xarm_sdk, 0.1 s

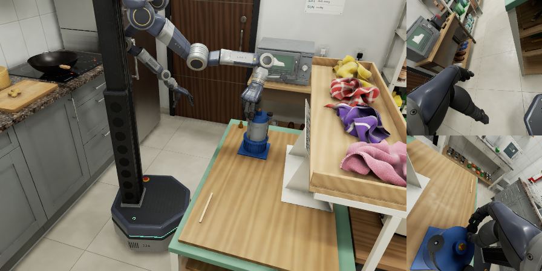R 557 -249 1029, 0 0 -100, -53 -85 0, 21, tips 15 28 125, 24 63 126, 6 65 126, -10 41 57, -22 41 52. L 191 289 797, 0 0 -100, -96 -29 0, 96, tips 15 12 123, 21 -106 124, 4 -106 125, -13 -107 122, -28 -104 102. Base. Camera 370 -1440 1655, -2 85 -53, 100 4 2
right.set_servo_cartesian([556.5, -249.0, 1028.8, -179.9, 0.0, -32.1])
right.set_gripper_position(189)
right.move_thumb(15.1, 27.6, 124.8)
right.move_index(24.4, 63.1, 126.0)
right.move_middle(5.9, 64.8, 125.6)
right.move_ring(-9.6, 41.5, 57.0)
right.move_little(-21.8, 40.8, 52.1)
left.set_servo_cartesian([191.3, 288.7, 797.0, 179.9, 0.0, -72.9])
left.set_gripper_position(850)
left.move_thumb(15.0, 12.0, 123.1)
left.move_index(21.1, -105.7, 124.2)
left.move_middle(4.0, -106.2, 125.3)
left.move_ring(-12.6, -106.9, 121.5)
left.move_little(-28.2, -104.4, 102.2)
base.move(0.0, 0.0, 0.0)

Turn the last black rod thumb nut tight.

right.set_servo_cartesian([555.5, -248.2, 1028.9, -179.7, -0.1, -7.4])
right.set_gripper_position(229)
right.move_thumb(14.7, 25.2, 124.8)
right.move_index(24.4, 66.6, 125.9)
right.move_middle(6.0, 68.3, 125.6)
right.move_ring(-9.7, 41.8, 57.0)
right.move_little(-21.1, 40.5, 52.3)
left.set_servo_cartesian([190.7, 289.3, 796.9, 180.0, -0.1, -72.9])
